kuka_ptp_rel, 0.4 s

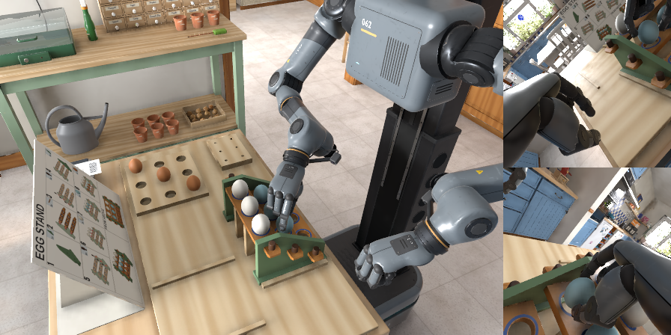R joints 32 18 -68 102 -8 -55 55, 499 154 136, 28 20 -94, 76 55 34, 24, tips 16 18 123, 26 71 125, 6 45 63, -14 43 56. L joints -41 73 13 130 60 -33 7, 431 389 154, 13 -3 -99, -94 32 -13, 10, tips 17 -27 123, 25 -64 125, 6 -44 75, -13 -40 66. Torso joints 739. Base. Camera 840 681 812, -34 -69 -63, -89 45 -2

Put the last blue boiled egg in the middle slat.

R: PTP_REL {A1 -0.13, A2 -0.03, A3 -0.03, A4 -0.33, A5 -0.17, A6 0.35, A7 0.07}
R: GRIP(8.7)
L: GRIP(9.8)
